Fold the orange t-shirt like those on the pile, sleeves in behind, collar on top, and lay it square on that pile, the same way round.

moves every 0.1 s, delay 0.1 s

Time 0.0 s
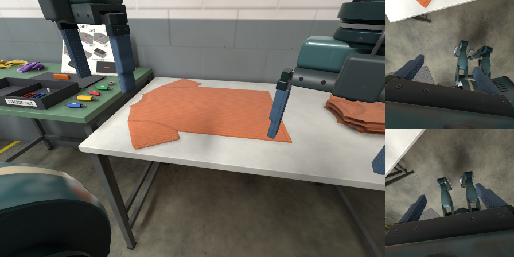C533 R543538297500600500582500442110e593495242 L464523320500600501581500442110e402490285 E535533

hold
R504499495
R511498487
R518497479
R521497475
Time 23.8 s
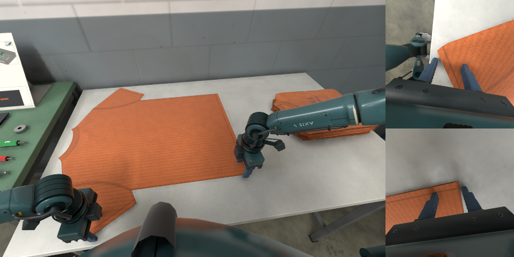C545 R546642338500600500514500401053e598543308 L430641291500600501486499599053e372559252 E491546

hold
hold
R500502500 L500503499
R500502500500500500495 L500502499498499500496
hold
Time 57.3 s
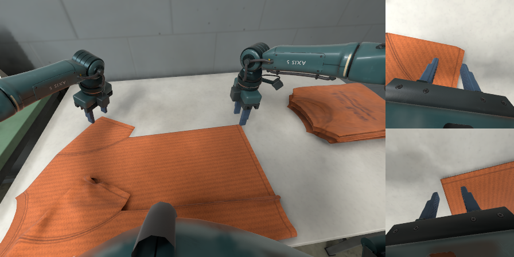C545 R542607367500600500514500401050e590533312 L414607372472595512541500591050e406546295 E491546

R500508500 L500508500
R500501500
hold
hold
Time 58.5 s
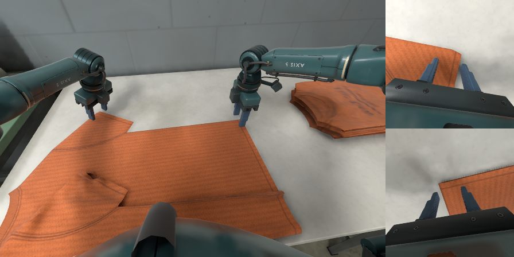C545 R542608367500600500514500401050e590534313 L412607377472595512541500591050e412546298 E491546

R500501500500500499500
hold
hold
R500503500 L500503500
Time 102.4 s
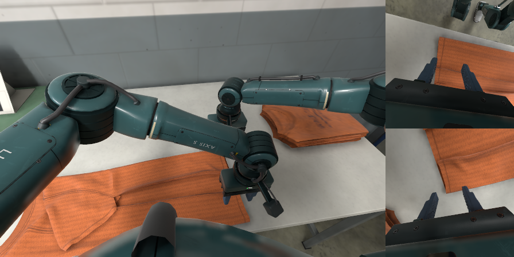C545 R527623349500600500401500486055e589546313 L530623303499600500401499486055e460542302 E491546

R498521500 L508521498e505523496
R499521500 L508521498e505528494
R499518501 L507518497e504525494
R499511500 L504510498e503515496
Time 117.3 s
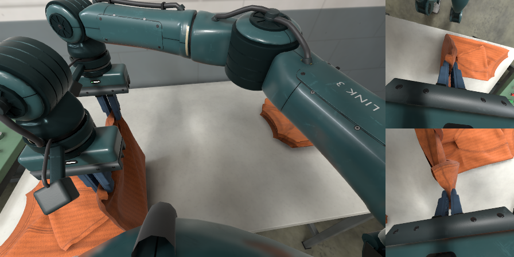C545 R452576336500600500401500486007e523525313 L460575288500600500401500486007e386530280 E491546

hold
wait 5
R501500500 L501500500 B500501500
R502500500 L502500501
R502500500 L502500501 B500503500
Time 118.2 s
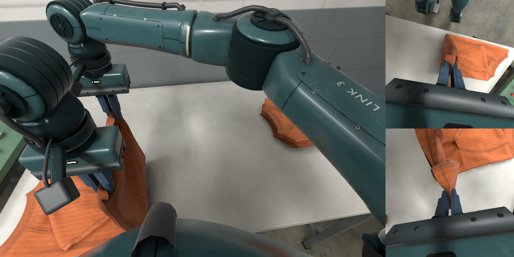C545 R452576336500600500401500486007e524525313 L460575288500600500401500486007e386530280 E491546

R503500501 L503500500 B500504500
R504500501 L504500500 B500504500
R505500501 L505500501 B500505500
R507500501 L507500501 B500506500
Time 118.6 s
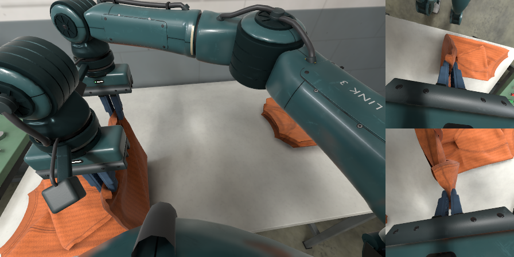C545 R454576336500600500401500486007e525525314 L462575289500600500401500486007e388530282 E491546

R507500501 L507500501 B500507500
R507500501 L507500501 B500508500
R509500501 L509500501 B500509500
R510500502 L510500501 B500509500
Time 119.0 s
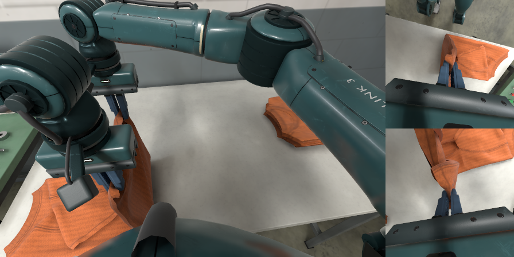C545 R457576336500600500401500486007e529525315 L465575289500600500401500486007e391529284 E491546

R510500502 L510500502 B500510500
R511500502 L511500502 B500511500
R511499502e511496503 L511500501 B500512500
R512499501e512496503 L512499502 B500513500
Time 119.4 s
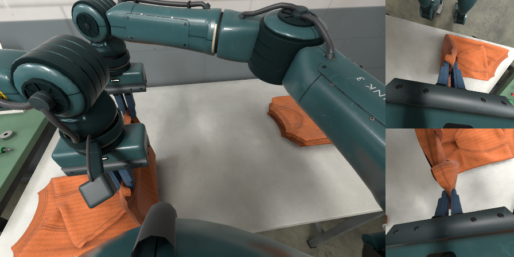C545 R461576337500600500401500486007e534526317 L470576290500600500401500486007e396529288 E491546

R513500502e513498503 L513499502 B500513500
R513500502 L514500502 B500513500
R514499502 L515500502 B500514501
R515499503 L515500502 B500515501
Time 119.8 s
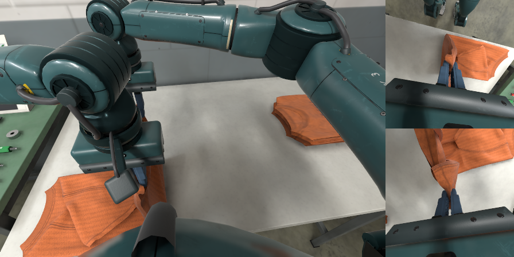C545 R467576338500600500401500486007e540524318 L476575291500600500401500486007e401528292 E491546

R515500503 L514500502 B500515500
R515500502 L515500502 B500516500
R516500502 L516500503 B500516500
R516500502 L516500503 B500516500
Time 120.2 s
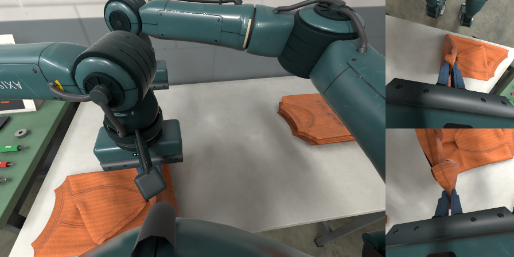C545 R474576339500600500401500486007e546524319 L482575291500600500401500486007e408527296 E491546

R516500503 L516500502 B500517500
R517500503 L517500502 B500517500
R517500503e517497500 L516500502 B500517500
R517500502 L517500502 B500517500
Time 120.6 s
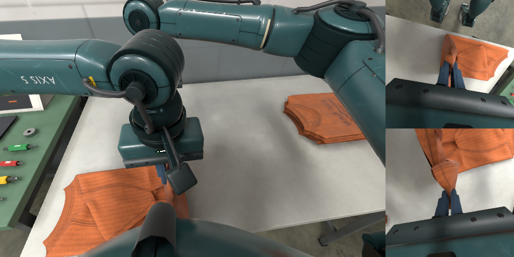C545 R481576340500600500401500486007e554525320 L490575293500600500401500486007e416527299 E491546

R517500502 L517500502 B500517500
R516500503 L517500502 B500517500
R516500503 L517500503 B500517500
R517500503 L517500503 B500517500
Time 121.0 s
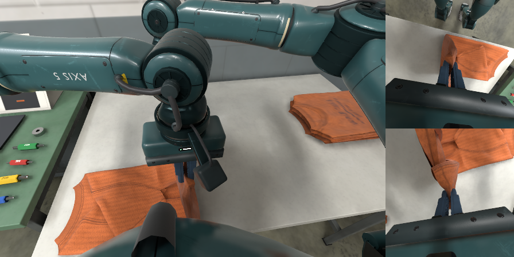C545 R489576341500600500401500486007e561524320 L497575294500600500401500486007e423526301 E491546

R517500503 L516500502 B500517500
R516500502 L516500502 B500516501
R516500502 L516500502 B500516501
R516499502 L516500502 B500516500
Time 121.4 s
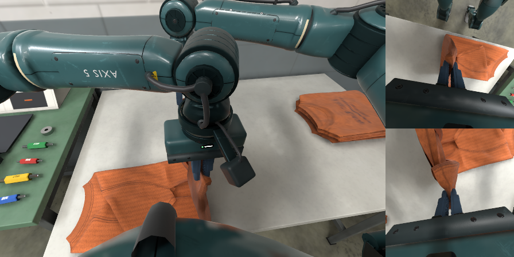C545 R496576342500600500401500486007e568525319 L504575295500600500401500486007e430526303 E491546

R516499503 L516500503 B500516500
R515500502e512496497 L515500503 B500515500
R514501502e512497497 L514500502 B500515500
R514500503 L514500502 B500514500
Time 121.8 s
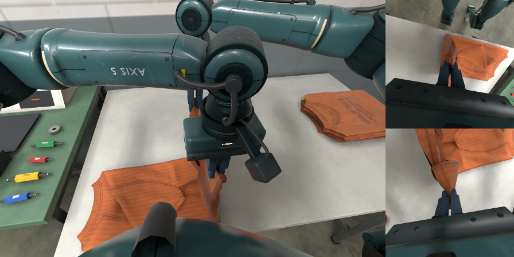C545 R503576343500600500401500486007e574525318 L511575296500600500401500486007e437526304 E491546

R513500502 L513500502 B500514500
R513500502 L513500502 B500513500
R512500502 L513500501 B500512500
R511499502 L512500501 B500511500
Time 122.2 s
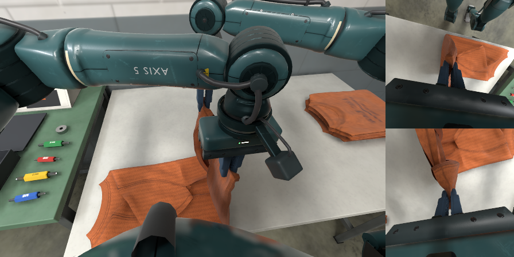C545 R509576344500600500401500486007e579525317 L517576296500600500401500486007e443525304 E491546

R511499502 L511500502 B500511500
R510500501 L509500502 B500511500
R509500501 L509500501 B500510500
R509500501 L509500501 B500509500
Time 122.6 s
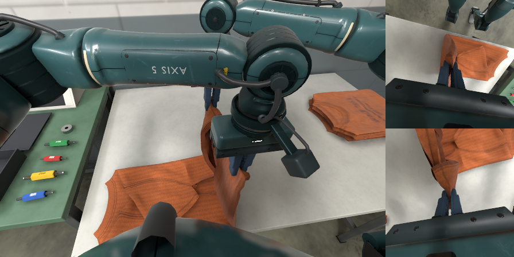C545 R513576344500600500401500486007e582526315 L521576297500600500401500486007e447525304 E491546

R508500501 L508500501 B500508500
R507500501 L507500501 B500507500
R506500501 L506500501 B500506500
R505500501 L505500501 B500505500
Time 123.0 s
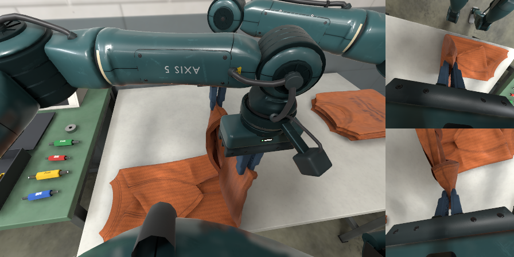C545 R517576345500600500401500486007e585526314 L525576298500600500401500486007e451525303 E491546

R504500501 L504500501 B500504500
R503500501 L503500500 B500503500
R503500500 L503500500 B500503500
R502500500
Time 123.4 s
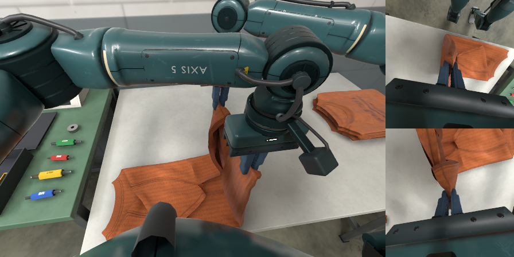C545 R518576345500600500401500486007e586526314 L526576298500600500401500486007e452525303 E491546

hold
hold
hold
R492501498500500498500 L491500498500500498500
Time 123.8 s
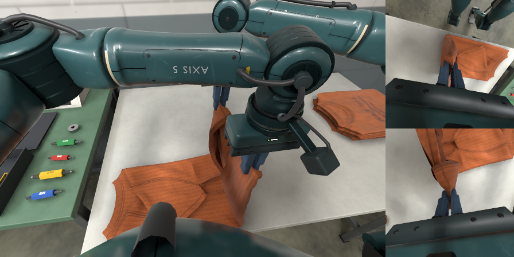C545 R518576345500600500401500486007e586527314 L527576298500600500401500486007e452525303 E491546

R483501497501500496500 L482501497501500496500
R478501497501500495500 L478501497501500495500
R479501497501500495500 L480501496500500495500
R481501496501500495500 L481501496500500496500
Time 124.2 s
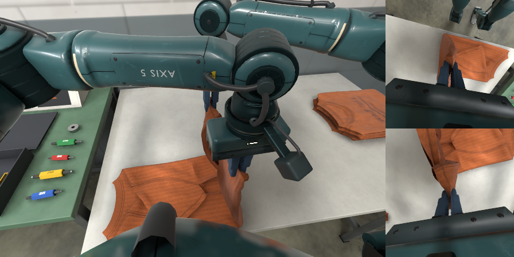C545 R511577344506600500401506486007e580526316 L520576297506600501401506486007e444526304 E491546

R481502496501500496500 L480502496500500496500
R479506496501500496500 L478506496500500496500
R478510496501500495500 L478509496501500496500
R478511496501500495500 L478511496501500495500
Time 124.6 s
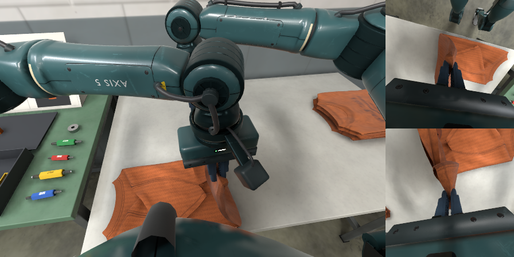C545 R502579342512599502402513486007e569525319 L510578295512599502402512486007e431529303 E491546

R478511496501500496500e473500502 L478511496500500495500
R478511496500500496500 L478511496500500496500
R478511496500500496500 L478511496500501496500
R480513496501500496500 L480513496500501496500
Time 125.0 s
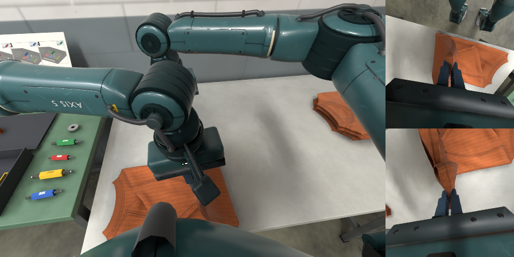C545 R493583341519598502403519486007e556526320 L501583293519598503403519486007e418533301 E491546

R482514497501500497500 L482514497501500497500
R483515497501500497500 L483515497501500497500
R484516497501500497500 L484515497500500497500
R483515497501500497500 L483515497500500497500
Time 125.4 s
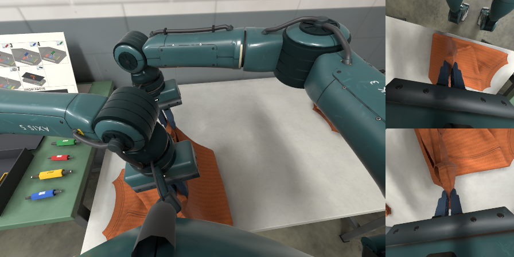C545 R485590339525597504404525487007e545529320 L492589292524597503404525487007e406539296 E491546

R483515497500500497500 L484515497501500496500
R483515496500500497500 L484515496501500496500
R484516496501500497500 L483515497500500497500
R484518497501500497500 L483517497500500498500
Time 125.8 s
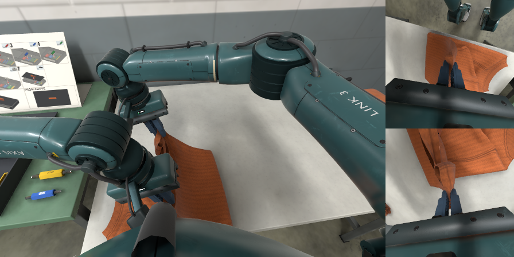C545 R477597338529596504405530487006e534533318 L485596290530595504405530487007e396544289 E491546

R483519497 L483519497500500498500
R483519497500499499500e476509491 L483520497
R483520497501499498500 L483520497500500499500
R483520497501500498500 L484520496501500498500
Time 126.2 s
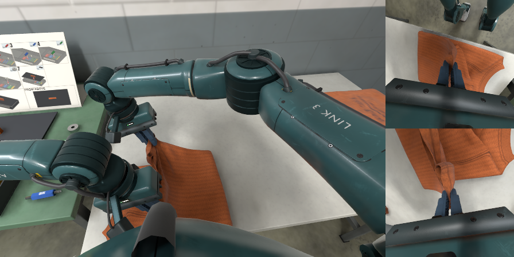C545 R470605337532595504406533487006e524538314 L478604289532595504406532487007e387549280 E491546

R484518497 L485518497
R490511498 L490511498
hold
hold
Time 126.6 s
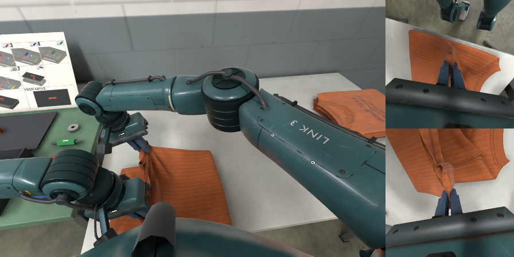C545 R465611336534594505407534487006e516543310 L473611288534594505407534487007e381553272 E491546

hold
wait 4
R501500500
R502500500 L502500501 B500502500
R503500501 L503500501 B500503500
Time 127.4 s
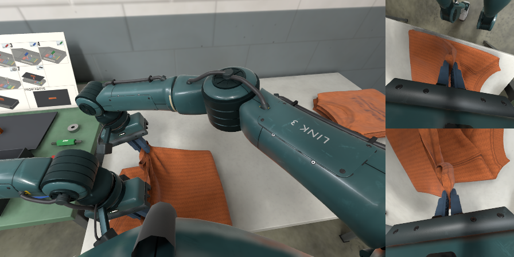C545 R465611336534594505407534487006e516543310 L473610288533594505407534487007e381553272 E491546

R503500501 L504500501 B500504500
R505500501 L505500501 B500505500
R507500501 L506500501 B500506500
R507500501 L507500501e505500507 B500507500
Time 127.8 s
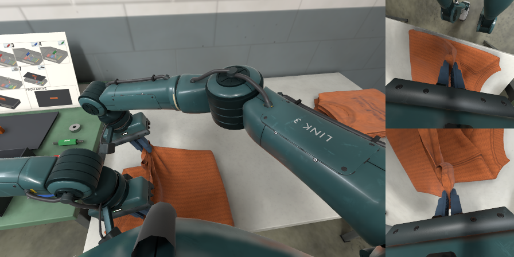C545 R466611336533594505407534487006e518543311 L474610289533594505407534487007e382553274 E491546

R508500501 L508500501e507498509 B500508500
R509500501 L509500501 B500509500
R510500502 L510500501 B500510500
R510500502 L510500501 B500510500
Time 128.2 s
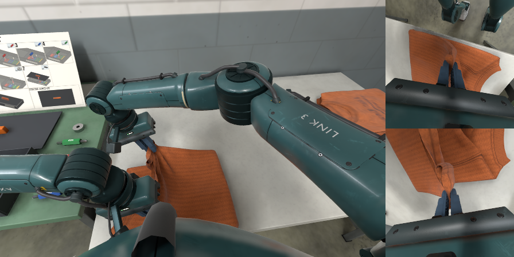C545 R470611337533594505407534487006e522543313 L478611289533594505407534487007e386553278 E491546

R510500501 L510500501500500499500 B500510500
R510500501 L510500501 B500510500
R510500502 L510500501 B500511500
R510500502 L510500502 B500510500
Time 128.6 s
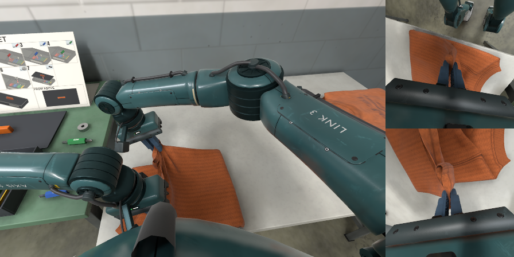C545 R474611337533594505407534487006e526542315 L482611290534594505407534487007e389554281 E491546

R509499501 L510500502 B500510500
R509499501 L509500502 B500509500
R508500501 L508499501 B500508499
R507500501 L507500501 B500508499
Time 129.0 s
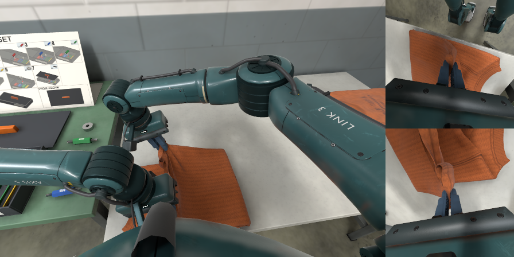C545 R479611338533594505407534487006e531542317 L487611291534594505407534487007e393556285 E491546

R507500502 L507500501 B500507500
R506500501 L505500500 B500506501
R505500500e503495501 L505500500 B500504500
R503500501e501496501 L504500500 B500503500
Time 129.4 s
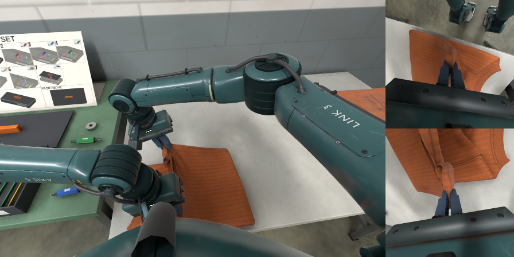C545 R482611338534594505407534487006e534541318 L489611291534594505407534487007e396556287 E491546

R502501500
B500501500
hold
hold
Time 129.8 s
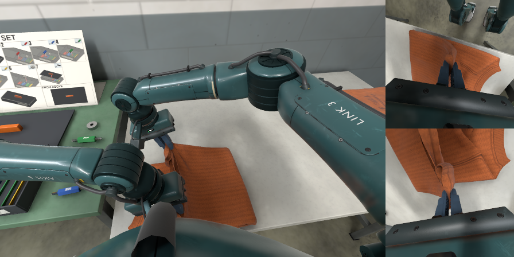C545 R483611338534594505407534487006e535539318 L490610291534594505407534487007e397556287 E491546

hold
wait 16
R501500500
R503500500500501500500 L502500500500501500500 B500500503
R505500501 L503500500 B500500506
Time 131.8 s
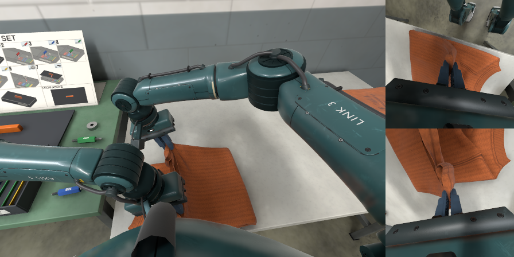C545 R483611338534594505407534487006e535540318 L490610291534594505407534487007e397556287 E491546

R507500501500502500500 L504500501500502500500 B500500509
R509500502500502500500 L505500501500502500500 B500500511
R511500502500503500500 L507500501500503500500 B500500514
R513500502500503500500 L508500501500503500500 B500500516
